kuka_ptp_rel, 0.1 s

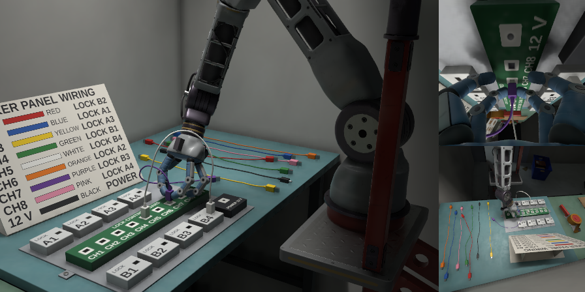R joints 6 35 124 -126 -37 -54, 740 76 33, 1 49 -87, -100 0 -1, 47, tips 18 -31 131, 18 32 130, -18 14 145, -18 -13 145. Torso joints 391. Base. Camera 50 986 533, 50 -81 -31, -85 -53 1

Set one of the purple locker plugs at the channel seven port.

PTP_REL {A1 -0.02, A2 0.12, A3 -0.02, A4 0.11, A5 0.05, A6 -0.11}
GRIP(47.0)
